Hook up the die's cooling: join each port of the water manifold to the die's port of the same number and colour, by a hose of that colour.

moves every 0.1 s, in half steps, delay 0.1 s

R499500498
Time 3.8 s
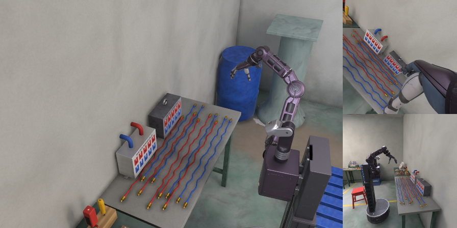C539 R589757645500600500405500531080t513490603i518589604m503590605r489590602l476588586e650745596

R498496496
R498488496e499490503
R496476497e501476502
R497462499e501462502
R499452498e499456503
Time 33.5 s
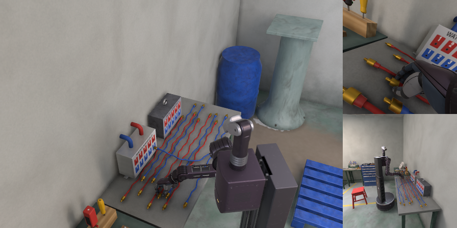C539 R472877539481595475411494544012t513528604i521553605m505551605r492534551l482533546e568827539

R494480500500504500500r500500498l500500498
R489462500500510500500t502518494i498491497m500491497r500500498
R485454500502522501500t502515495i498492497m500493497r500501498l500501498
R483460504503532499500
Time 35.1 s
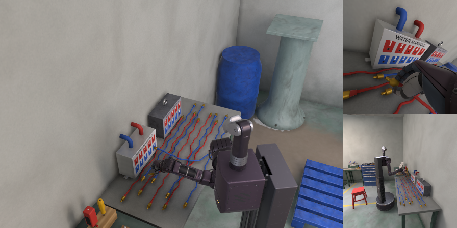C539 R464858563473596503476490596012t513527605i520553605m506551605r491536547l482535542e548836526

R518484586504540500500e445504470
R522486587504540500500t500516495i499491497e441502475
R525488591505542498500t500518494i499490497m499492497e439496491
R526488593505542498500t500520492i499489496m499492496e431490493
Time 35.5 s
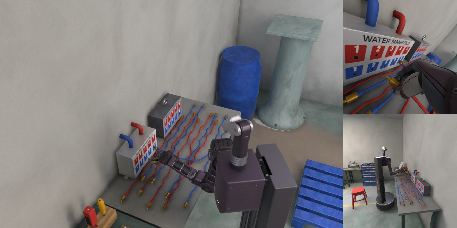C539 R467855581475596513503487599012t514527605i520553605m506550605r491536547l482535542e538836522

R529488590505542498500t500521492i498488496m499491496e427486493
R529490586504542500500e424480496
R529492582504540500500m500492496e423476502
R526492578505538498500e425470512
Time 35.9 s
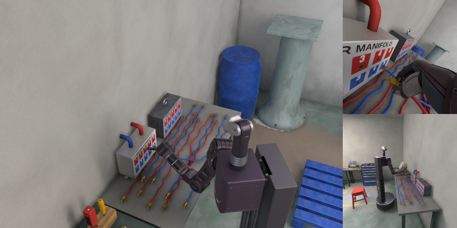C539 R473853599481596521531485594012t514527605i519553605m505550605r491536547l482535542e524834521

R519494579505534498500e436464529
R509494577504526500500e442460541
R487496562e444458535
R467496538t498521492e446460525
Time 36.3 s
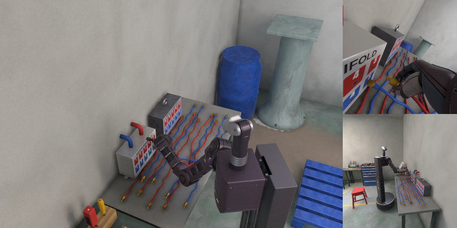C539 R476852614486595527549483585012t514527605i519553605m505550605r491536547l482535542e511827526

R470496515
R486496503
hold
hold
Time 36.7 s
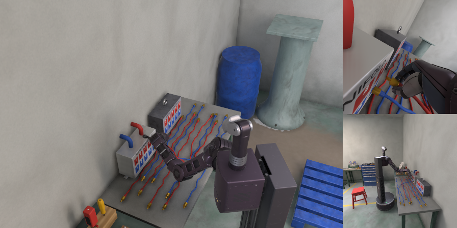C539 R471852618486595527550483585012t513527605i519553605m505550605r491536547l482535542e504822529

hold
hold
hold
R501496498
hold
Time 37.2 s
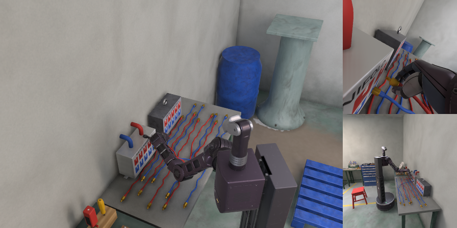C539 R471852618486595527550483585012t513527605i519553605m505550605r491536547l482535542e504822529

hold
hold
R490496498
R480492496
R479492498
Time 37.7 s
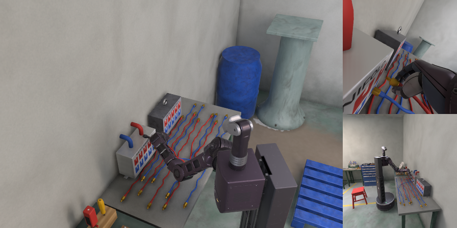C539 R471852618486595527550483585012t513527605i519553605m505550605r491536547l482535542e503821529

R487498501
R492500503502498501500
R494500504503494503500
R498500506503490508500
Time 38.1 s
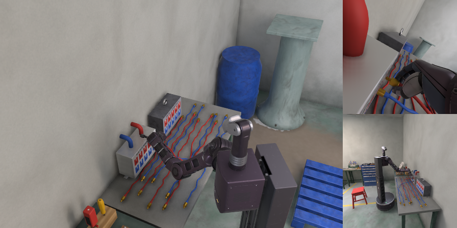C539 R467851618486595527549483585012t513527605i519553605m505550605r491536547l482535542e501820530

R500502504506484511500
R501504503507482514500
R501504503506482511500
R499502502503488508500
